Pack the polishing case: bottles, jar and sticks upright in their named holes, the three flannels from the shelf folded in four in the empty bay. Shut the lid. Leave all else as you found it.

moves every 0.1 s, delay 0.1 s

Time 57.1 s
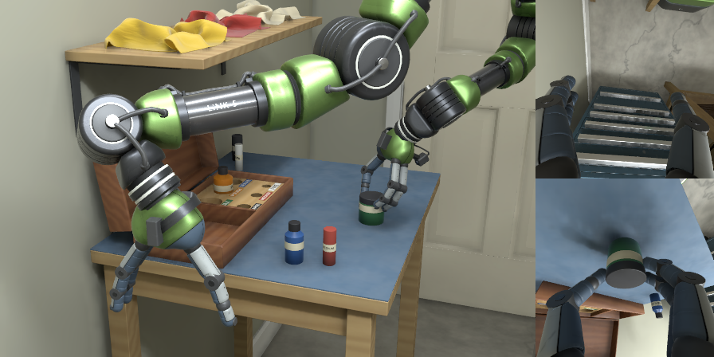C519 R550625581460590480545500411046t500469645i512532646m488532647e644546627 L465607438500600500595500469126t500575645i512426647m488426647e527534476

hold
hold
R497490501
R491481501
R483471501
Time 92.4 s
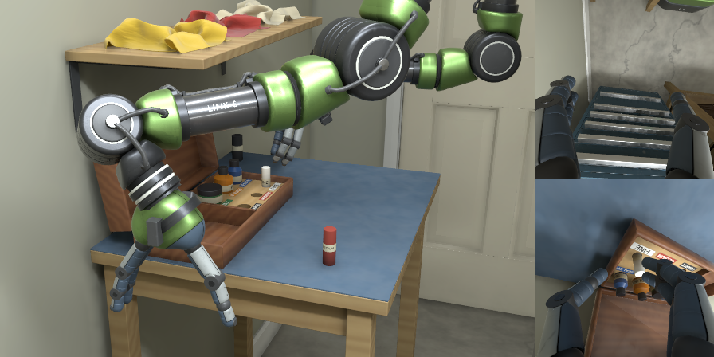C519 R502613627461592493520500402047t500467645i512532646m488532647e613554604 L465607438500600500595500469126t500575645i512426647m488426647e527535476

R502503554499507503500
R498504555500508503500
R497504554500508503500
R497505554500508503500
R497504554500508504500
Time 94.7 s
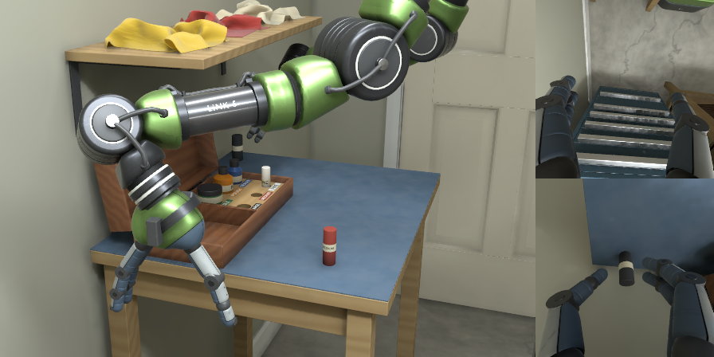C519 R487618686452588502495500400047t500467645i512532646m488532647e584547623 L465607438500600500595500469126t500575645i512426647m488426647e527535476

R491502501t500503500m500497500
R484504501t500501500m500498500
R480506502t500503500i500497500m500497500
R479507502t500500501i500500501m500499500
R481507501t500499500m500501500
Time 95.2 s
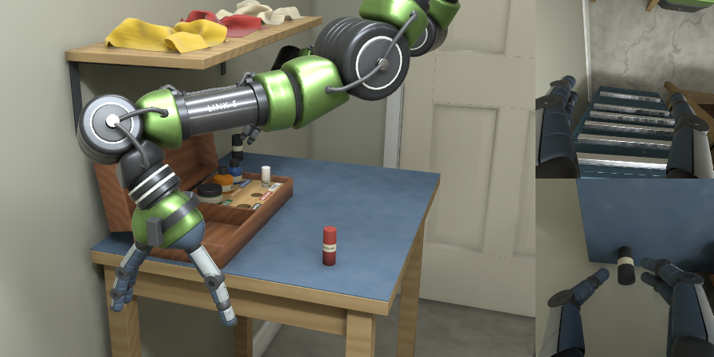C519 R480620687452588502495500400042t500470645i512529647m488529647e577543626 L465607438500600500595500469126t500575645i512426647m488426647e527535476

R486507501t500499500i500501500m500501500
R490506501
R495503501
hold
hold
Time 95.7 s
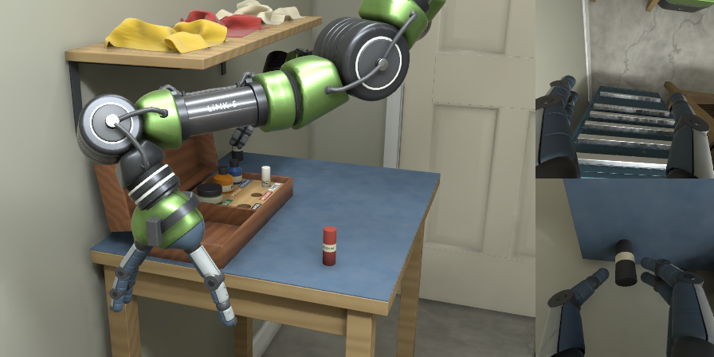C519 R475623687452588502495500400044t500469645i512530647m488530647e571540629 L465607438500600500595500469126t500575645i512426647m488426647e527535476

hold
Rt500504500i500496500m500496500
Rt500505500i500495500m500495500
Rt500505500i500495500m500495500
Rt500505500i500495500m500495500
Rt500505500i500495500m500495500
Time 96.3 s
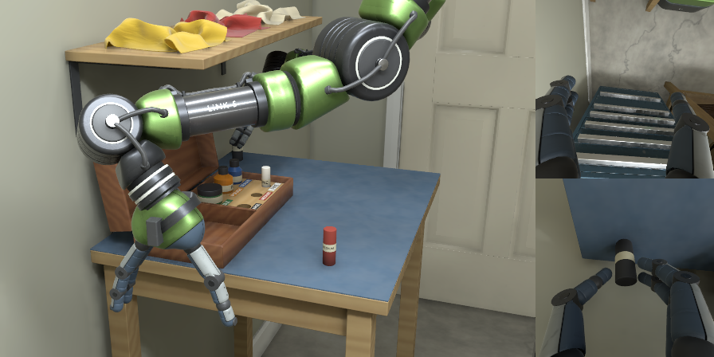C519 R475623687452588502495500400033t500475645i512525647m488524647e571540629 L465607438500600500595500469126t500575645i512426647m488426647e527535476

Rt500505500i500495500m500495500
Rt500505500i500495500m500495500
Rt500505500i500495500m500495500
Rt500499500i500499500m500498500
Rt500504499i500497499m500498499
Rt500508497i500495498m500495498
Rt500511496i500493498m500493498
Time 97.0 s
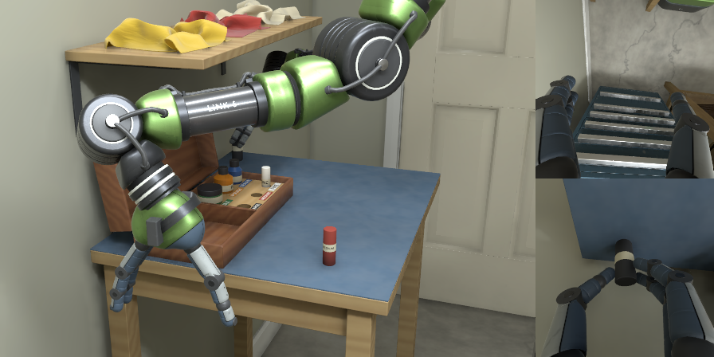C519 R475623687452588502495500400023t500479646i512520647m488519647e571540629 L465607438500600500595500469126t500575645i512426647m488426647e527535476

Ri500493498m500493498
Ri500492498m500492498
hold
Ri500492497
hold
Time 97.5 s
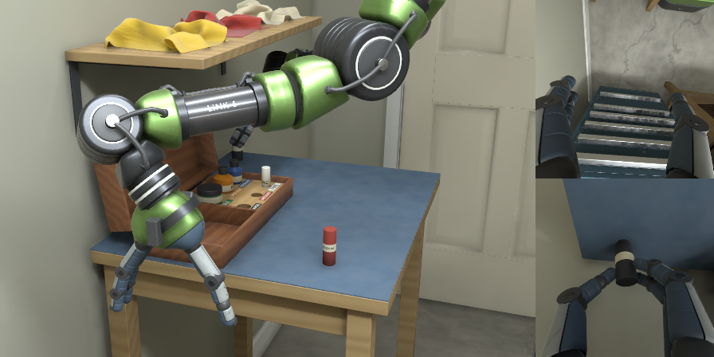C519 R475623687452588502495500400021t500481645i512519647m488519647e571540629 L465607438500600500595500469126t500575645i512426647m488426647e527535476

hold
R509493495
R518486489
R529483478500499500500
R536484468500498500500
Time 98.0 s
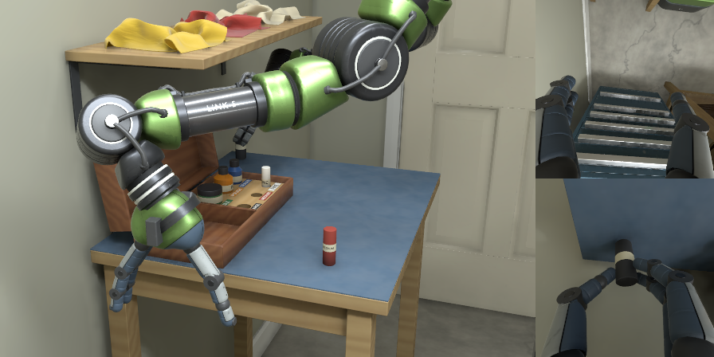C519 R480620684452588502495500400021t500481645i512519646m488519647e578545624 L465607438500600500595500469126t500575645i512426647m488426647e527535476

R541488460500497500500
R542490458500497500500
R542491458500497500500
R542491458500497500500
R541491458500497501500
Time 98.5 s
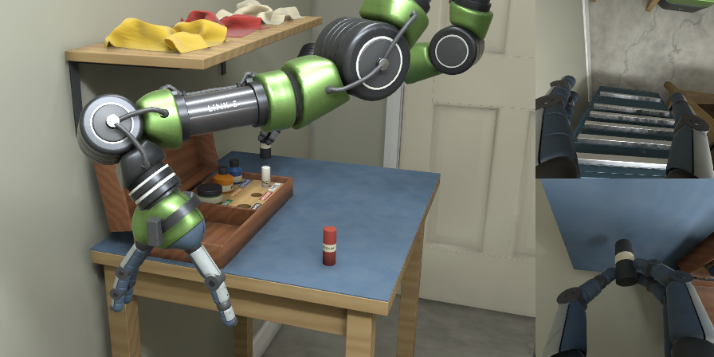C519 R498615666452588501499500400021t500481645i512519646m488519647e601553610 L465607438500600500595500469126t500575645i512426647m488426647e527535476

R541491458499497501500
R538491455499497500500
R533491453
R523492448500498500500
R514493445
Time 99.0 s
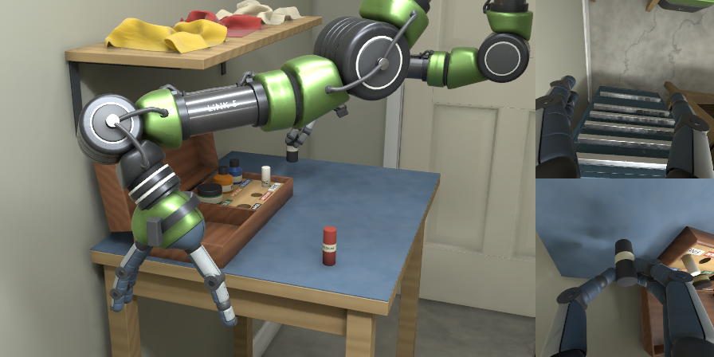C519 R513611646452588499503500400021t500481645i512519646m488519647e622554601 L465607438500600500595500469126t500575645i512426647m488426647e527535476

R508493443
R505493442
R504493442
R502493442
R496495443
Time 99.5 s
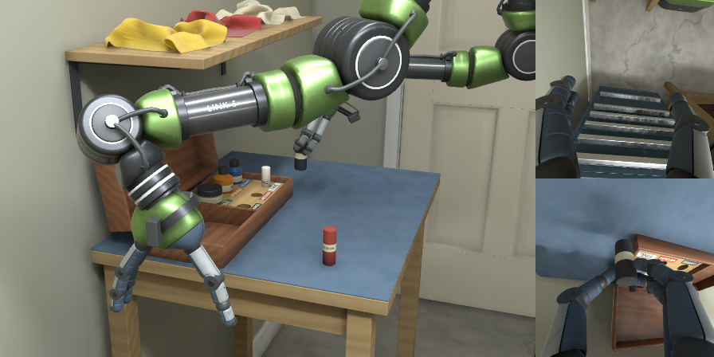C519 R515608621452588499503501400021t500481645i512519646m488519647e629553604 L465607438500600500595500469126t500575645i512426647m488426647e527535476

R488496444
R481498445
R476499446
R475500447
R473500449
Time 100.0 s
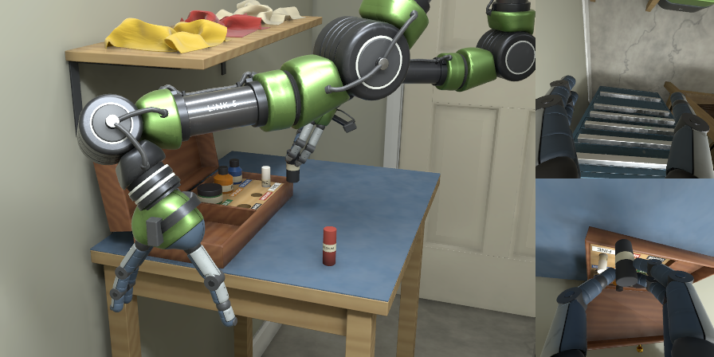C519 R507608597452588499503501400021t500481645i512519646m488519647e618554604 L465607438500600500595500469126t500575645i512426647m488426647e527535476

R465501459
R456502470
R453504482
R455507490
R467512495
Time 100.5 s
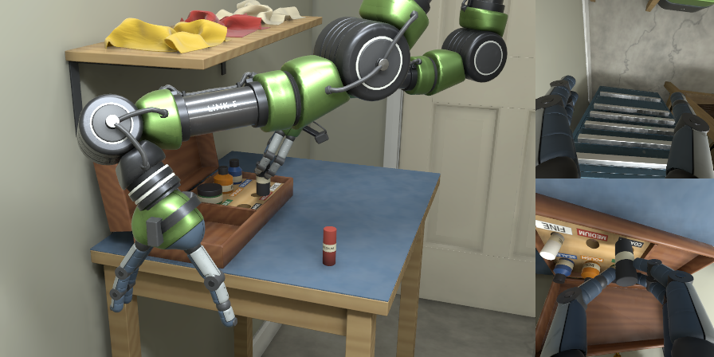C519 R489610583452588499503500400021t500481645i512519646m488519647e598553597 L465607438500600500595500469126t500575645i512426647m488426647e527535476

R480515498
R493512500
hold
hold
R501500500t500508498m500491497
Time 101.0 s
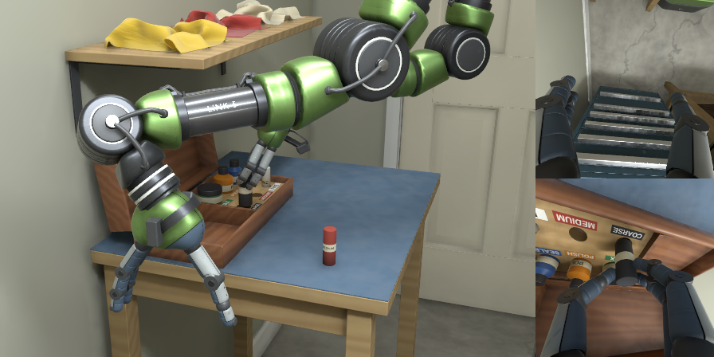C519 R484614583452588498503500400021t500481645i512519646m488519647e592551595 L465607438500600500595500469126t500575645i512426647m488426647e527535477

hold
hold
R501499501
hold
hold
hold
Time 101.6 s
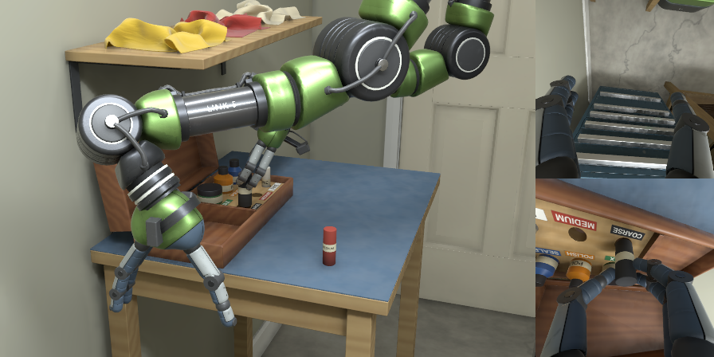C519 R484614583452588498503500400021t500480645i512519646m488518646e592551595 L465607438500600500595500469126t500575645i512426647m488426647e527535477

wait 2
R500500501
R499501501
R499502501
R500503501
R501504501
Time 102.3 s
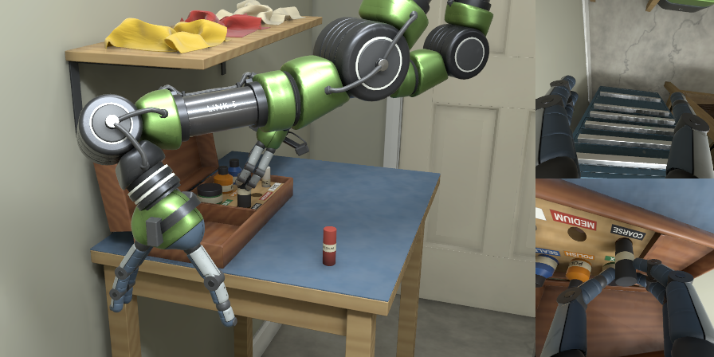C519 R483615583452588498503500400021t500480645i512519646m488518646e591551595 L465607438500600500595500469126t500575645i512426647m488426647e527535477

R502505501
R502505500
R501505500
R501505500
R501505501
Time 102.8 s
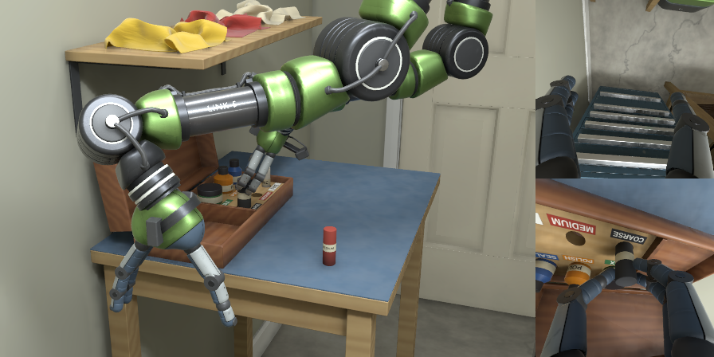C519 R483618583452588498503500400021t500480645i512519646m488518646e591551595 L465607438500600500595500469126t500575645i512426647m488426647e527535477

R501504501
R501504501
R501505500
R502505500
R502504500
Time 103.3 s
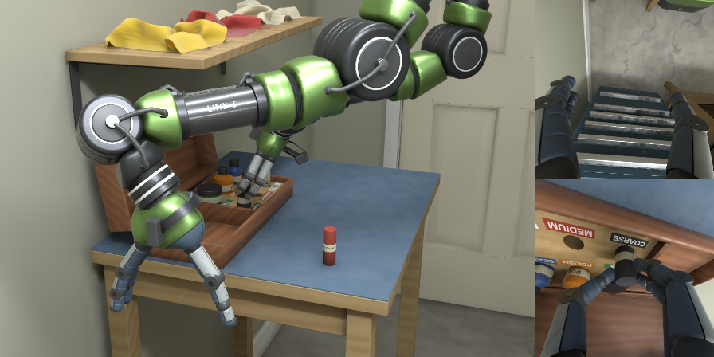C519 R483620583452588498503500400021t500480645i512519646m488518646e590551595 L465607438500600500595500469126t500575645i512426647m488426647e527535477

R502503501
R501503501
R501503501
R501503500
R502503500
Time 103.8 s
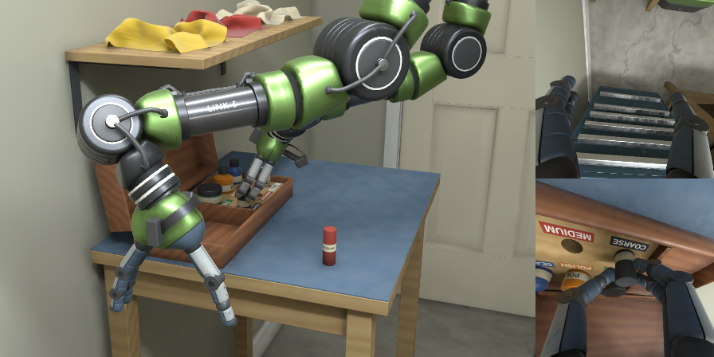C519 R483621583452588498503500400021t500480645i512519646m488518646e590550595 L465607438500600500595500469126t500575645i512426647m488426647e527535477

R502499501
hold
R501499501
hold
hold
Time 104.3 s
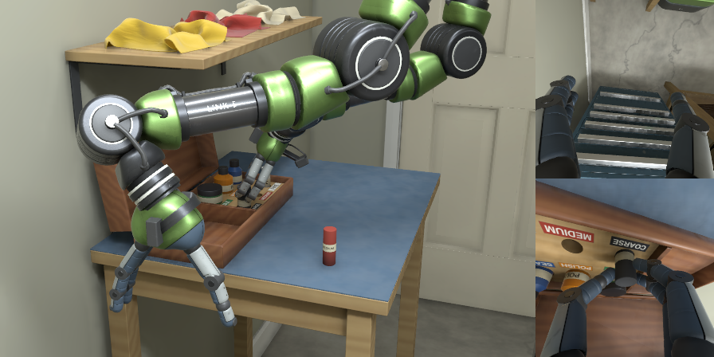C519 R483621583452588498503500400021t500480645i512519646m488518646e590551595 L465607438500600500595500469126t500575645i512426647m488426647e527535476

hold
Rt500505498i500496499m500496498
Rt500501500i500499500m500499500
Rt500499500i500501500m500501500
Rt500497500i500503500m500503500
Rt500496500i500504500m500504500
Rt500493500i500507500m500508500
Rt500493500i500507500m500508500
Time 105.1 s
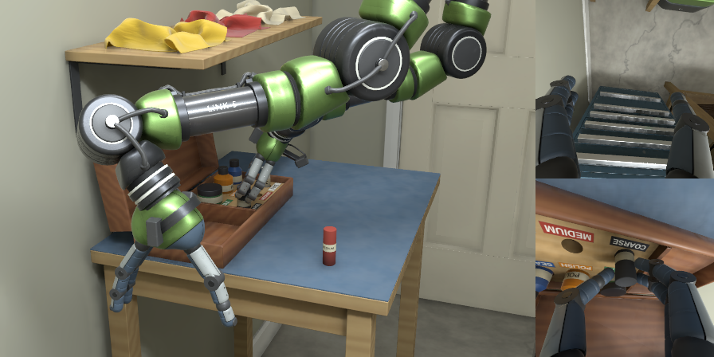C519 R483621583452588498503500400031t500475646i512524646m488523646e590551595 L465607438500600500595500469126t500575645i512426647m488426647e527535477

Ri500506500
hold
hold
Rm500501500
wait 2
R506491501
R512482500
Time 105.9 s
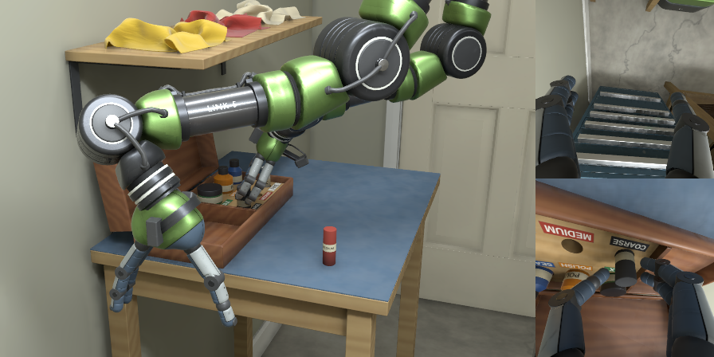C519 R483621583452588498503500400042t500470646i512529646m488529646e590551595 L465607438500600500595500469126t500575645i512426647m488426647e527535477

R520475494500499500500
R526473487500498499500
R530478478500497498500
R531485470500497497500
R530490465500496496500
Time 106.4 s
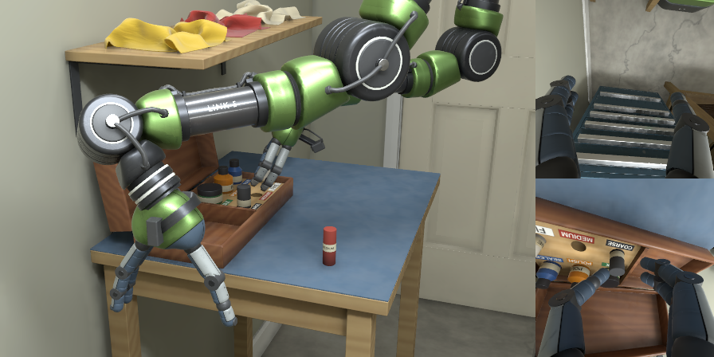C519 R494611576453588497506500400042t500470646i512529646m488529646e599553596 L465607438500600500595500469126t500575645i512426647m488426647e527535476

R530492464500495496500
R530493463500495496500
R530496462500496497500
R529498461500496497500
R528501461
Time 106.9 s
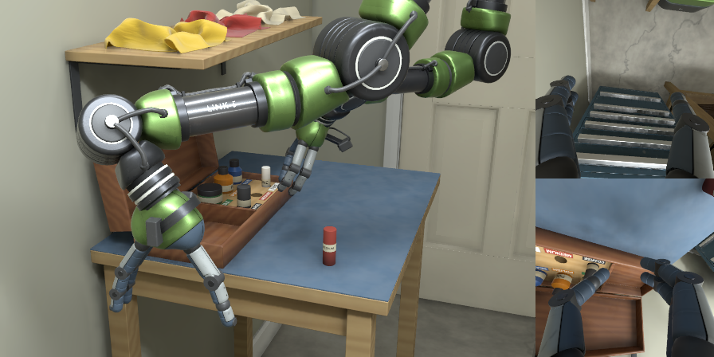C519 R507609560458591495513500401042t500470646i512529646m488529646e603553595 L465607438500600500595500469126t500575645i512426647m488426647e527535477

R527502461500497498500
R527503460500497498500
R527503460500496498500
R527503460500496498500
R526504460499497498500
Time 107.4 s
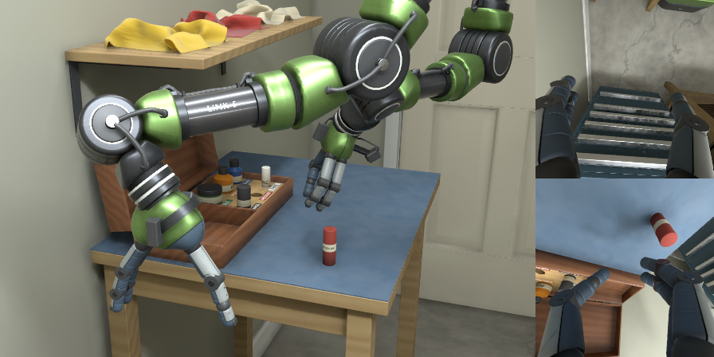C519 R518610542461592494517501402042t500470646i512529646m488529646e603553591 L465607438500600500595500469126t500575645i512426647m488426647e527535477

R524508462499497498500
R517517472
R509525483500498499500
R503528492500499499500
R500524497
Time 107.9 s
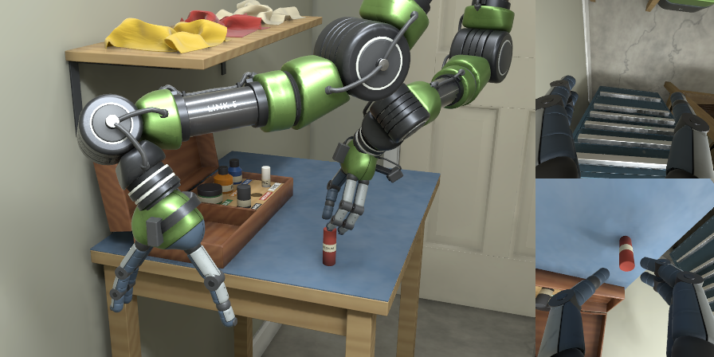C519 R525618531463593493520500402042t500470646i512529646m488529646e601552586 L465607438500600500595500469126t500575645i512426647m488426647e527535477

R500515500
hold
hold
R501500501
hold
hold
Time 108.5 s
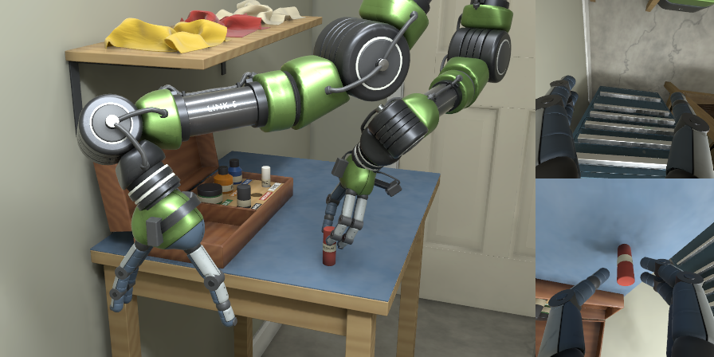C519 R524622531463593492520500402042t500470646i512529646m488529646e600551585 L465607438500600500595500469126t500575645i512426647m488426647e527535477

Rt500505500i500495500m500495500
hold
Rt500505500m500495500
Rt500505500i500496500m500495500
Rt500505500i500496500m500495500
Rt500505500i500496500m500495500
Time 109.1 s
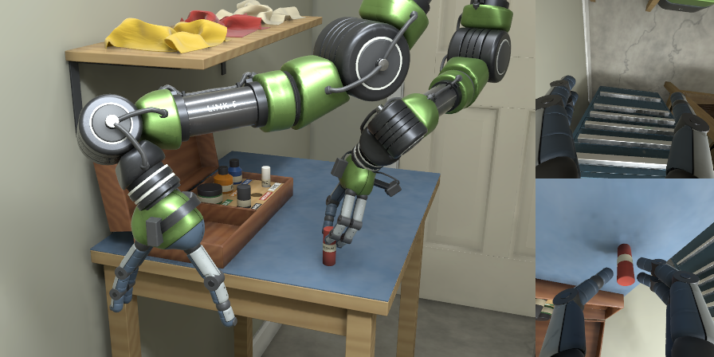C519 R524622531463593492520500402029t500477646i512524646m488523646e600551585 L465607438500600500595500469126t500575645i512426647m488426647e527535477

Rt500505500i500496500m500495500
Rt500505500i500496500m500495500
Rt500505500i500496500m500495500
Rt500501500i500496500m500501500
Rt500499500i500496501m500500499
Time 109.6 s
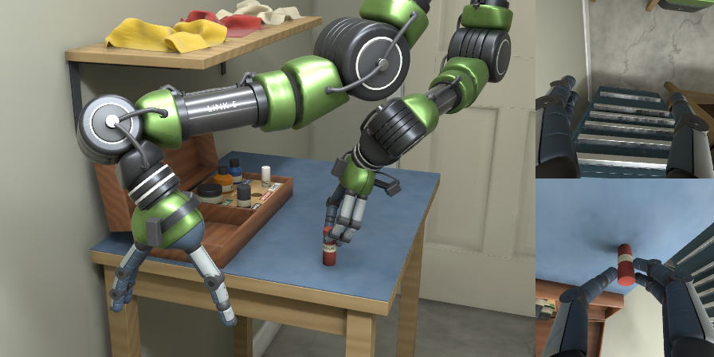C519 R524622531463593492520500402018t500483646i512518646m488518647e600551585 L465607438500600500595500469126t500575645i512426647m488426647e527535477

Ri500496500
Ri500495500m500499500
Rt500505498i500499499m500498499
Rt500509497i500498498m500496499
Rt500507498i500499499m500497499
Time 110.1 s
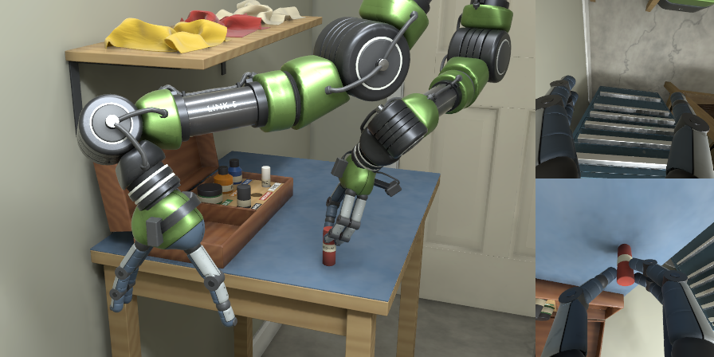C519 R524622531463593492520500402017t500482645i512515647m488518646e600551585 L465607438500600500595500469126t500575645i512426647m488426647e527535477

Ri500496498m500496499
Rt500506498i500495498m500494498
hold
hold
R500490506
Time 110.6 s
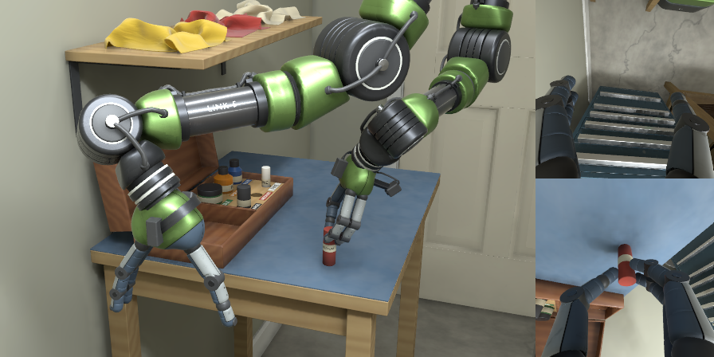C519 R524622531463593492520500402016t500484645i512515646m488518646e600551585 L465607438500600500595500469126t500575645i512426647m488426647e527535477

R499482514
R496477526
R494478537
R492483545500499500500t500507498i500495499
R491487549t500508497i500494498m500493498
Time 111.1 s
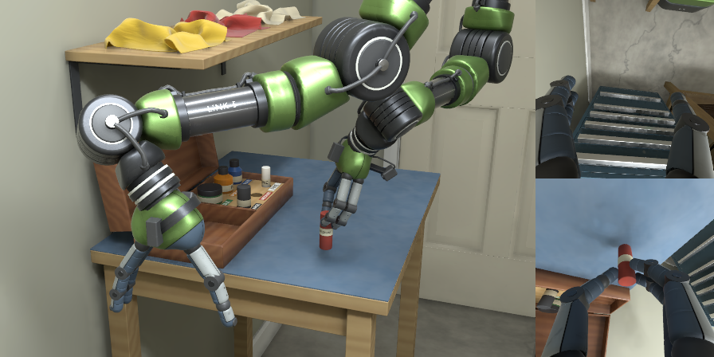C519 R522615540464593492521499402016t500484645i512515646m488518646e604553592 L465607438500600500595500469126t500575645i512426647m488426647e527535477

R490490551t500509497i500493498m500492498
R490491551500499501500
R491492551
R491492551
R491492552501499501500
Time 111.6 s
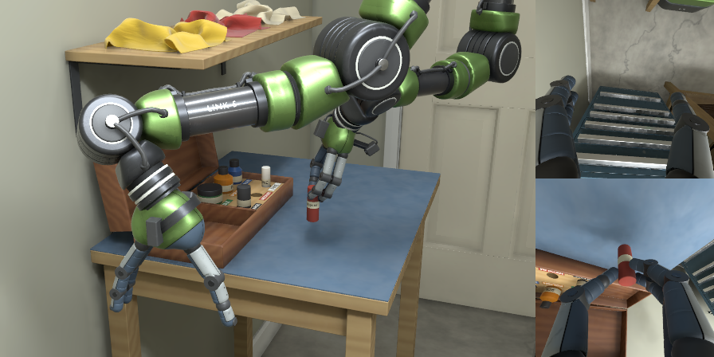C519 R517611562464593491522499403015t500484645i512515646m488518646e612554602 L465607438500600500595500469126t500575645i512426647m488426647e527535476

R491492552t500507498i500495499m500493498
R489492551t500508497i500494498m500492497
R487493550t500506498i500496498m500494498
R480495546500500500500t500507498i500495498m500493498
R473498542t500506498i500496499m500494498
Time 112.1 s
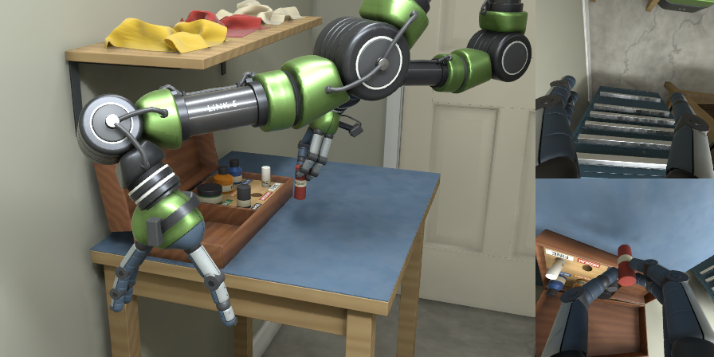C519 R512608583464593491523499403015t500484645i512515646m488518646e616554604 L465607438500600500595500469126t500575645i512426647m488426647e527535476

R465500537
R462502533t500507497i500495498m500493498
R461504527t500508497i500494498m500492498
R464507521t500509497
R474511513i500494498m500492497
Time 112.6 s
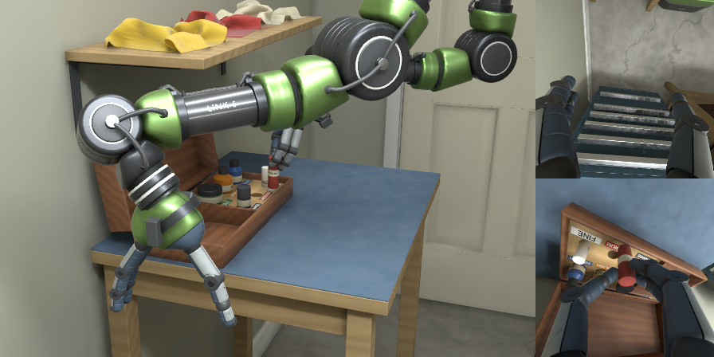C519 R496609598464593490524499403015t500484645i512515646m488518646e604554602 L465607438500600500595500469126t500575645i512426647m488426647e527535476

R485514508
R494511504
Rt500505498i500496499m500494498
hold
hold
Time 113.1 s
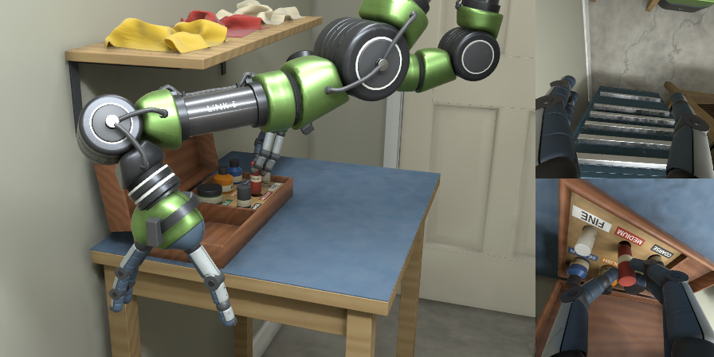C519 R490614600464593491523499403015t500484645i512515646m488518646e599553601 L465607438500600500595500469126t500575645i512426647m488426647e527535476

Rt500506498
hold
hold
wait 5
R502499501501499498500
R502500501501499497500
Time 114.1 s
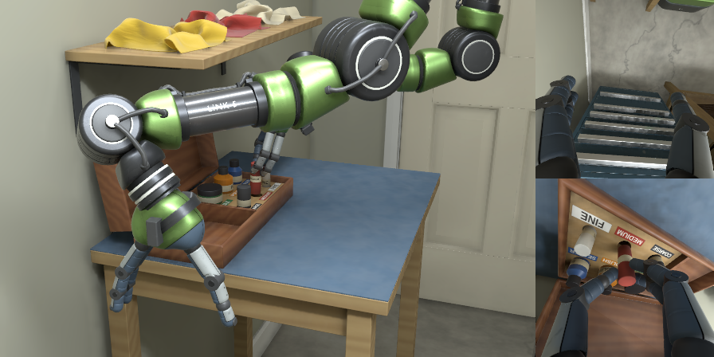C519 R490614600464593491524500403016t500484645i512515646m488518646e599553601 L465607438500600500595500469126t500575645i512426647m488426647e527535476

R501501501501500497500
R501502501
R501503500
R501503500
R501504500
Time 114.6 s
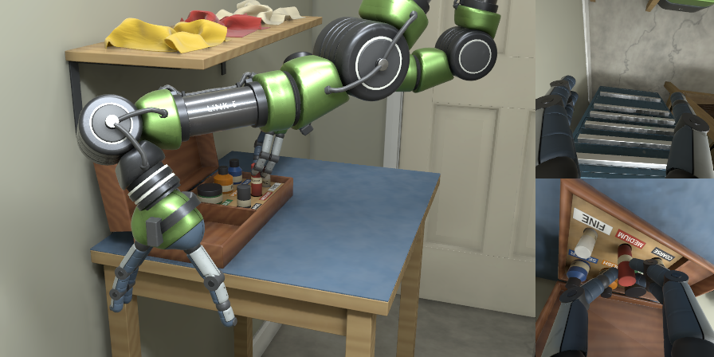C519 R490615600467594492524500403016t500484645i512515646m488518646e598553601 L465607438500600500595500469126t500575645i512426647m488426647e527535476

R502504501
R502504501
R501504501
R501505501
R501505500
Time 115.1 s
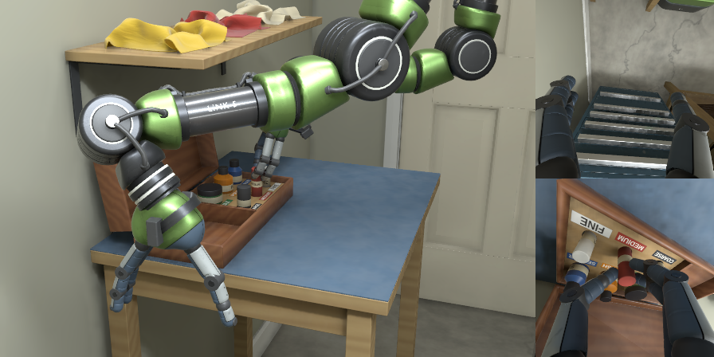C519 R490617600467594492524500403016t500484645i512515646m488518646e598553601 L465607438500600500595500469126t500575645i512426647m488426647e527535476

R501505500
R501505500
R501505501
R502505501
R502504501
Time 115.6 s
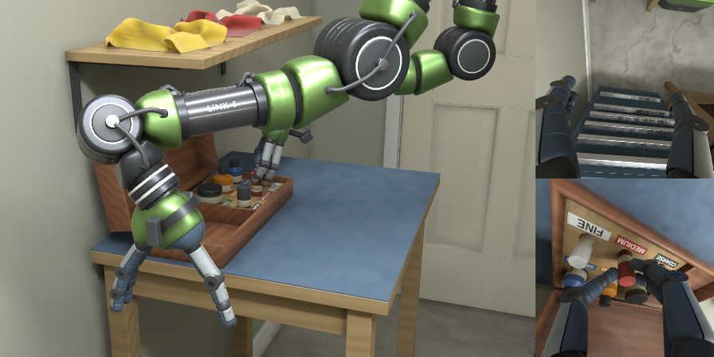C519 R490620600467594492524500403016t500484645i512515646m488518646e597553601 L465607438500600500595500469126t500575645i512426647m488426647e527535476

R502504500
R501503500
R501503500
R501503501
hold
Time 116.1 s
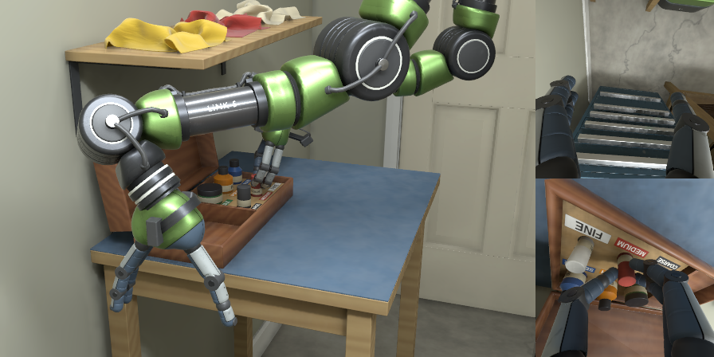C519 R490621600467594492524500403015t500484645i512515646m488518646e597553601 L465607438500600500595500469126t500575645i512426647m488426647e527535476

R501499501i500495498m500493498
Rt500507498
R501499500
hold
hold
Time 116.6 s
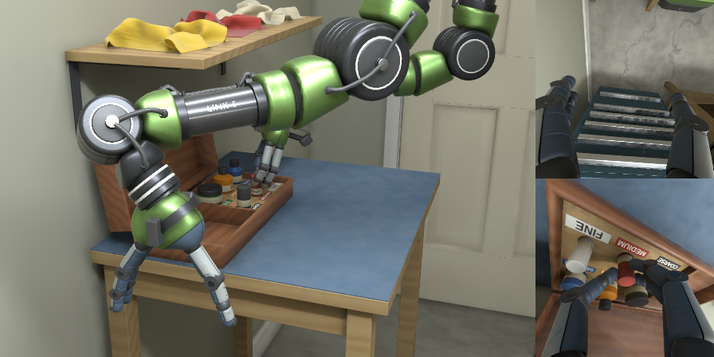C519 R490621600467594492524500403015t500483645i512514646m488517646e597553601 L465607438500600500595500469126t500575645i512426647m488426647e527535476

hold
Rt500505499i500497499m500495499
Rt500501500i500499500m500499500
Rt500499500i500501500m500501500
Rt500498500i500502500m500502500
Rt500497500i500504500m500503500
Rt500495500i500506500m500505500
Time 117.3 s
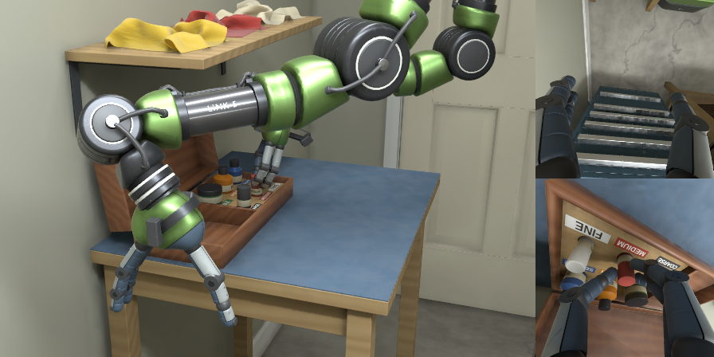C519 R490621600467594492524500403019t500481646i512516646m488519646e597553601 L465607438500600500595500469126t500575645i512426647m488426647e527535476

Rt500491500i500510500m500508500
Rm500506500
Ri500506500
hold
hold
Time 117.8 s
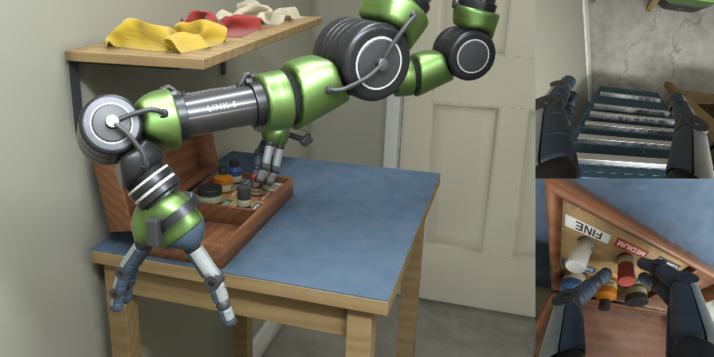C519 R490621600467594492524500403038t500472646i512527646m488527647e597553601 L465607438500600500595500469126t500575645i512426647m488426647e527535476

hold
R505490502
R510479502
R520471499500498500500
R529469494500495499500
R539474488500493498500
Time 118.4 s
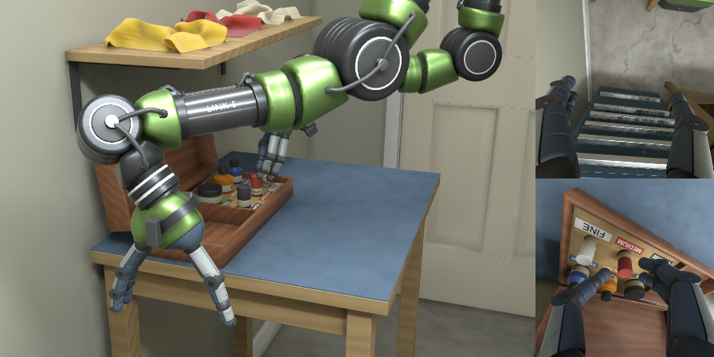C519 R495613600467594491526500403038t500472646i512527646m488527647e604554602 L465607438500600500595500469126t500575645i512426647m488426647e527535476

R543480484501491497500
R543485482501491497500
R540488483501491497500
R533490486500493498500
R526493490500494498500
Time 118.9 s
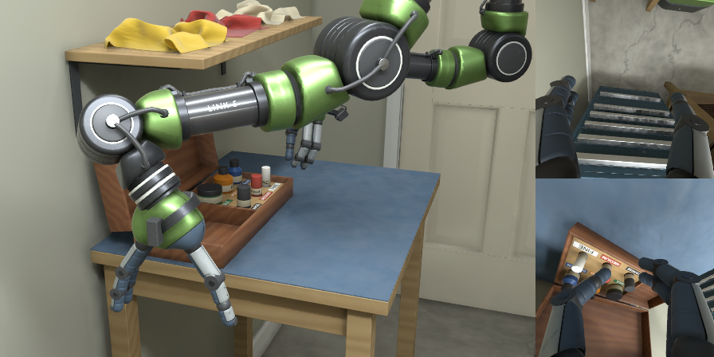C519 R512606593472595489538500407038t500472646i512527646m488527647e618554605 L465607438500600500595500469126t500575645i512426647m488426647e527535476

R516495494
R508498497
R503499499
hold
hold
R501497501 L502496501
